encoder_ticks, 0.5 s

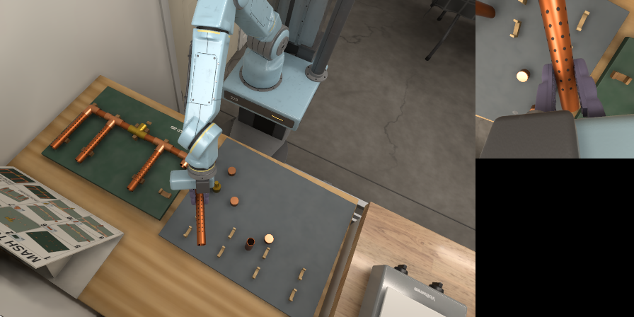R joints 10 35 22 101 -10 27 -31, 640 91 135, 36 22 -91, 54 -84 1, 20. Torso joints 536. Base. Camera 873 254 883, -45 -17 -88, -46 89 7
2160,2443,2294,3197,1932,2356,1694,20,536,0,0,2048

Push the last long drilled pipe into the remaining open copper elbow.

2123,2435,2110,3335,2023,2156,1923,1,536,0,0,2048
